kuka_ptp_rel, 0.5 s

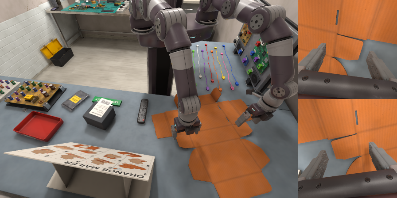R joints -6 76 7 59 12 37 -1, 571 -106 62, 1 12 -99, 3 99 12, 94. L joints 6 87 -8 59 10 44 -15, 584 218 58, -2 -12 -99, 2 99 -12, 94. Torso joints 791. Base. Camera 837 -334 659, -65 14 -75, 23 97 -2

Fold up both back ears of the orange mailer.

R: PTP_REL {A1 0.74, A2 -0.02, A3 0.71, A4 -0.52, A5 -2.20, A6 -0.22, A7 -17.44}
R: GRIP(56.6)
L: PTP_REL {A1 0.73, A2 0.41, A3 0.42, A4 -1.21, A5 -1.99, A6 0.19, A7 -17.62}
L: GRIP(53.7)
